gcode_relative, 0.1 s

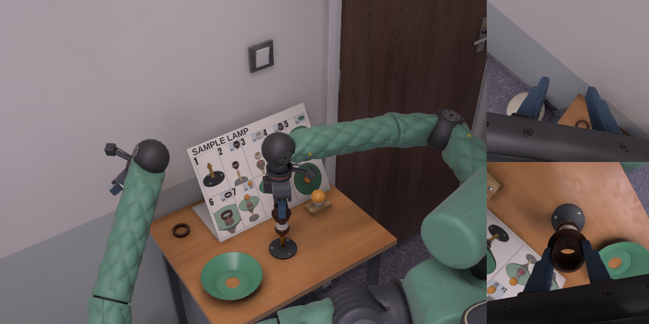R 515 335 162, 1 0 -100, -100 4 -1, 38. L 562 755 285, 49 51 -71, 79 -61 10, 51. Camera -622 494 1220, 79 -5 -61, -11 -99 -7

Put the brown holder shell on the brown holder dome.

T1 G91 G1 X0.3 Y0.1 Z-7.6 A0.0 B0.0 C0.0 S0.4
